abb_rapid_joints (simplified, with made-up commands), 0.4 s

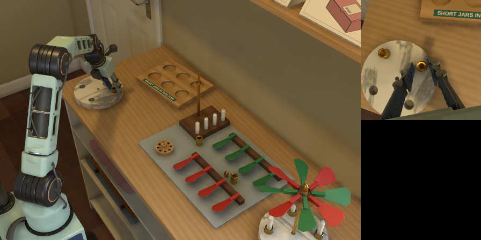R joints -38 28 10 92 -18 40 28, 484 421 916, 33 18 -93, 50 -87 1, 35. Torso joints 242. Base. Camera -91 -937 2019, 41 62 -67, 83 -56 -2
MoveAbsJ [-38.2,27.8,10.1,92.5,-17.8,39.9,28.1], v10, fine, tool0;
g_MoveTo 35.2;
Set_torso [241.9];
Set_base [0.0,0.0,0.0];

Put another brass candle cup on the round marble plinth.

MoveAbsJ [-37.9,27.1,10.4,91.5,-17.3,41.6,27.5], v30, fine, tool0;
Set_base [-0.1,0.0,0.0];
